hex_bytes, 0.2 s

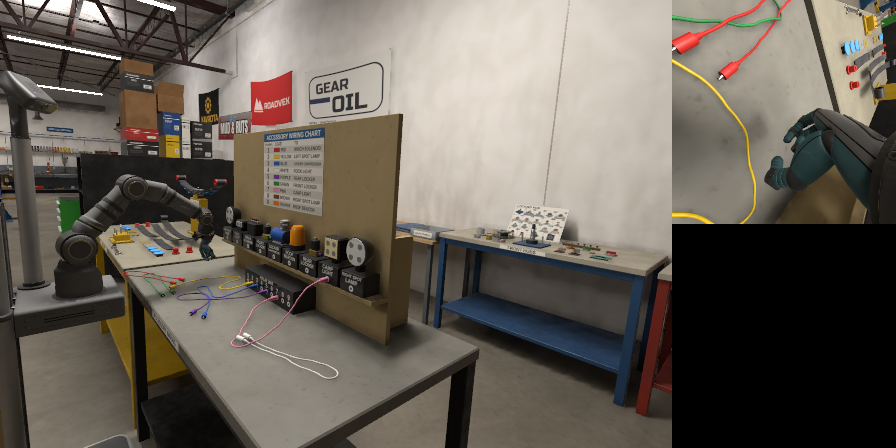R -552 423 1563, 45 89 -1, -68 35 65, 14, tips 14 21 90, 14 58 91, 5 36 62. Base. Camera 1383, 1 15 99, 100 -4 0

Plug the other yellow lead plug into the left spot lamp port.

86E7EB7ED85C85796ED2D800800800800800800800800800800800800
